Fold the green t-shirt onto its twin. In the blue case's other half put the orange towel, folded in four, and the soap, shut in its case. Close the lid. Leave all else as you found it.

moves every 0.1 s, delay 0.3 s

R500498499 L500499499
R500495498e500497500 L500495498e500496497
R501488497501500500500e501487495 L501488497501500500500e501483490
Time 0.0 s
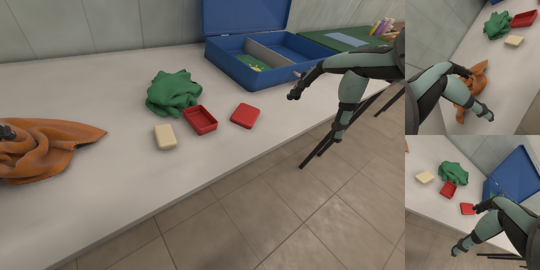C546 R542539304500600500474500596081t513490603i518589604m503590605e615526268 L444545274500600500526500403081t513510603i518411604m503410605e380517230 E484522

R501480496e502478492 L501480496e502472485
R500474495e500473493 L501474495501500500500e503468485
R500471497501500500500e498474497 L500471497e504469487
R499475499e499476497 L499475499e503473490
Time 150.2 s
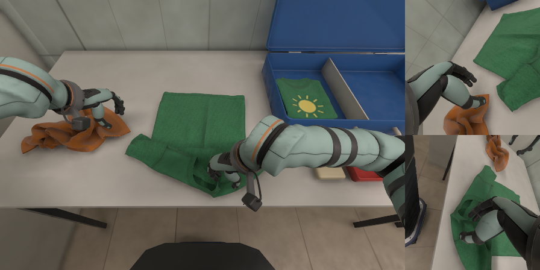C557 R511606287519597484419524554036t512515604i518564605m503563606e594576285 L441592321500600500467500406036t513485604i518436605m503437605e369541261 E500544

R524490506502504502500 L533509486
R522491506502504501500 L530508487
R519493505502503501500e515501484 L526507489
R513494503502502501500e506513486 L519505492
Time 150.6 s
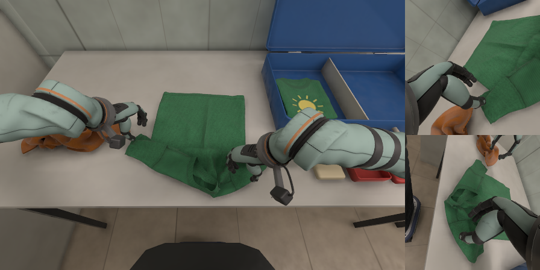C557 R522602291515598487422520559036t512515604i518564605m503564606e605573277 L455597315500600500467500406036t513485604i518436605m503437605e376549273 E500544

R508496502e499517490 L511502494
R503497500e498511495 L505500496
Re498505499
R500499499
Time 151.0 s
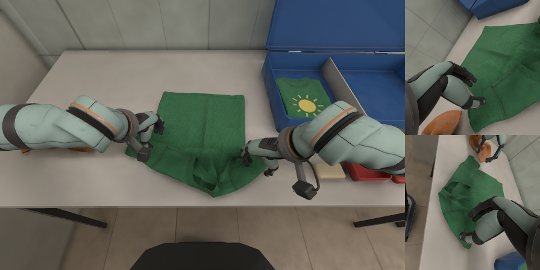C557 R528600293513598489424517562036t512515604i518563605m503564606e609576271 L464599312500600500467500406036t513485604i518436605m503437605e382553279 E500544

hold
R499500499 L500500500
R491505498 L503505501500501500500
R482511498501501501500 L506510502500502500500
R477516498 L507515503500502500500
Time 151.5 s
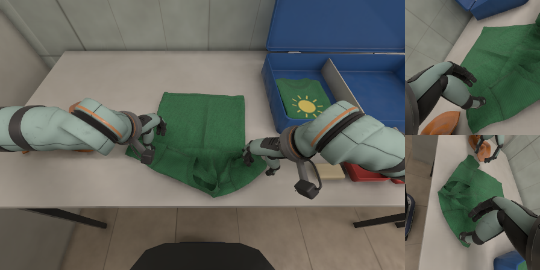C557 R528600293514598489424518562036t512515604i518564605m503564606e609577271 L465600312500600500467500406036t513485604i518436605m503437605e382554280 E500544

R476518498 L508518503500502500500
R480518498 L507518502
R486517497501500501500e485523495 L505516501501501500500e505511502
R493516497 L502516500
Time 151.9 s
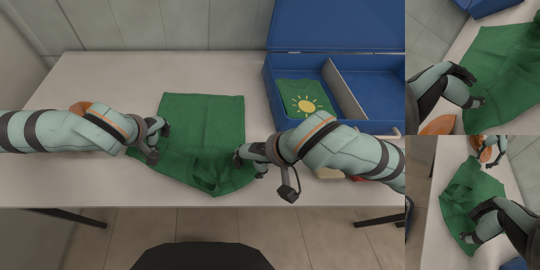C557 R520606292513599489424517563036t512515604i518564605m503564606e600585274 L467606313500600500465500406036t513485604i518436605m503437605e385560281 E500544

R498515497 L501515499
R500514497 L501515499
R500513498 L500514499
R500510499 L500510499
